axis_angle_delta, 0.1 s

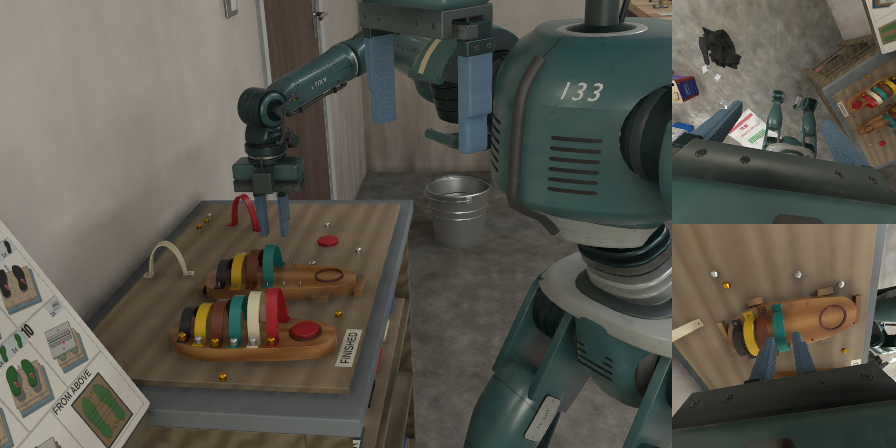R 268 -464 117, 1 0 -100, -76 65 0, 23. L 390 146 443, 0 0 -100, 0 -100 0, 110. Base. Camera 745 638 605, -44 -81 -38, -86 50 -7

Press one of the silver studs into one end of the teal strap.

right position: -3.5 -1.4 -0.9; rotation: 0.04 0.98 -0.20 0.3
left position: 0.0 0.0 0.0
base: 0.0 0.0 0.0
